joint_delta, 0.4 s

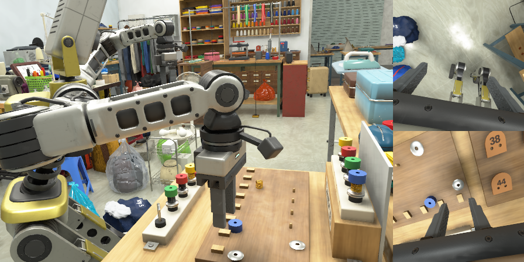R joints 72 110 -63 99 -82 98 -142, 248 -572 89, 0 1 -100, -73 -68 -1, 38. L joints 135 44 -110 100 123 -97 52, 404 199 212, 0 0 -100, 0 -100 0, 110. Torso joints 284. Base. Camera 32 -1014 377, 35 89 -27, 92 -38 -6

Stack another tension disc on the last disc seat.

R479481454464484435485500 L500500500500500500500500 B500500500
